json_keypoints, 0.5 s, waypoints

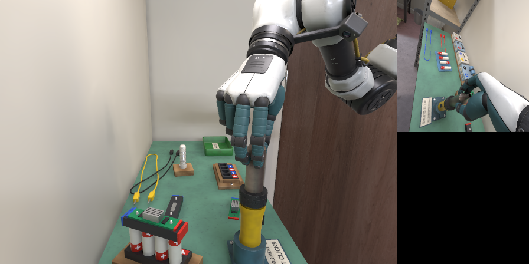R 470 -314 986, 0 -1 -100, 91 41 0, 17, tips 16 31 123, 24 63 125, 6 63 125, -10 41 58, -21 40 53. Base. Camera 707 -95 1103, -52 -81 -27, -84 54 1
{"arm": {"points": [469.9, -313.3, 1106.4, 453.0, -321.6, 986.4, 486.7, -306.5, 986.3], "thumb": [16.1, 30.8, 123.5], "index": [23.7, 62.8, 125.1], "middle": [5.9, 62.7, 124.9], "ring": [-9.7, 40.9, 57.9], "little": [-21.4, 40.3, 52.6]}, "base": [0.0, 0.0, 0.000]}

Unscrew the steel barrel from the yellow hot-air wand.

{"arm": {"points": [469.5, -313.8, 1106.4, 468.0, -325.1, 986.4, 471.6, -303.1, 986.4], "thumb": [14.7, 46.4, 118.8], "index": [22.5, 52.8, 122.2], "middle": [5.9, 54.7, 121.9], "ring": [-10.6, 42.1, 56.3], "little": [-21.1, 40.5, 51.8]}}
